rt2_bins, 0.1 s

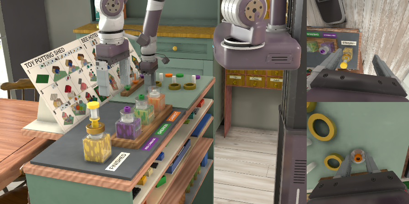R 446 -346 897, -1 0 -100, 21 98 0, 42. L 414 393 1155, 1 0 -100, 34 94 0, 94. Base. Camera 120 1490 1534, 16 -92 -36, -99 -15 -4

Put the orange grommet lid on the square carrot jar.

0 128 128 128 130 128 128 223 128 128 128 128 128 128 0 128 128 128
